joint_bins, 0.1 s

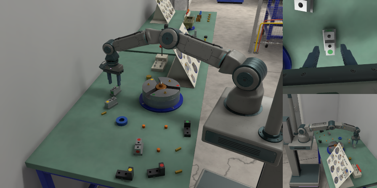R joints 6 72 21 41 -22 69 -84, 770 8 914, 0 0 -100, 100 5 0, 50. Torso joints 595. Base. Camera -47 1029 1679, 44 -71 -55, -86 -51 -4

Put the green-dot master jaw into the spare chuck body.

128 130 127 127 128 127 130 115 128 128 128 128
